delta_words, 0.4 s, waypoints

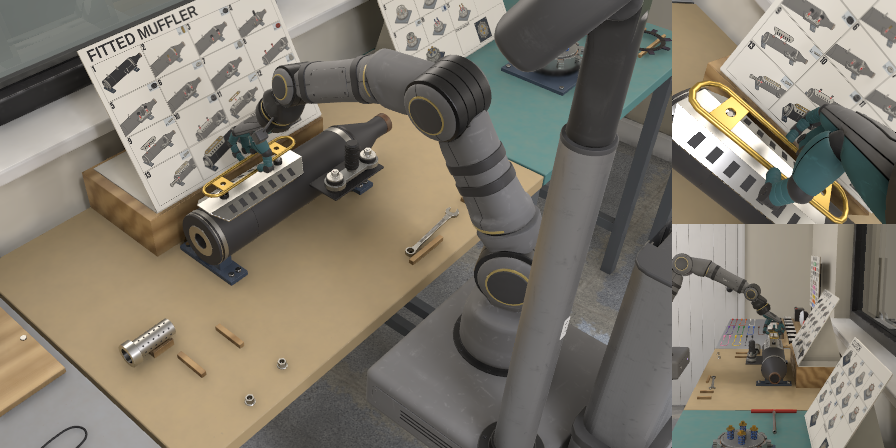R -147 855 1132, 0 100 -10, -75 7 66, 23, tips 13 15 91, 14 63 92, 6 38 53. Base. Camera 1828, 0 66 75, 100 0 0

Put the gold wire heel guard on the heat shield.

R right 1 down 11 tipaway 0 close 15t500511496i502491496m500500500 B500500500
